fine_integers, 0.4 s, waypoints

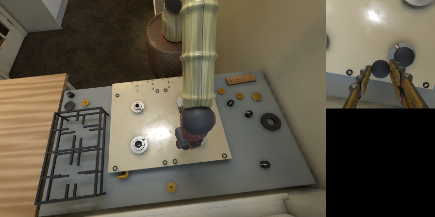R 669 -99 129, 1 0 -100, -15 99 0, 44. Base. Camera 781 -193 747, -42 5 -91, 18 98 -4
66894,-9856,12878,-2292,31246,15,4361,0,0,0

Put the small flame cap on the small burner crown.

54481,-19416,12818,-3763,31230,-27,3416,6,1,0
